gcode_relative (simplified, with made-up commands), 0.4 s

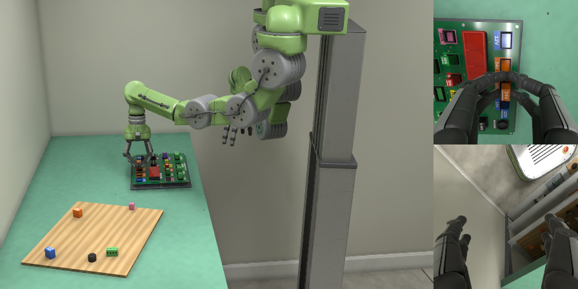R 189 -439 44, 0 0 -100, 50 87 0, 126, tips 18 -74 147, 18 74 147, -18 74 147, -18 -74 147. L 539 -108 53, -2 10 -99, 98 19 0, 0, tips 18 9 144, 18 -5 142, -18 -13 145, -18 14 145. Base. Camera 182 1585 805, 4 -93 -37, -100 -5 2

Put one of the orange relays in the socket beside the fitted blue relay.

T2 G91 G1 X0.0 Y-0.7 Z-4.6 A0.0 B0.0 C0.0 S8.9
T2 M100 (thumb) 0.0 6.5 2.2
T2 M100 (index) 0.0 -8.9 3.8
T2 M100 (middle) 0.0 -10.3 3.6
T2 M100 (ring) 0.0 8.7 4.0
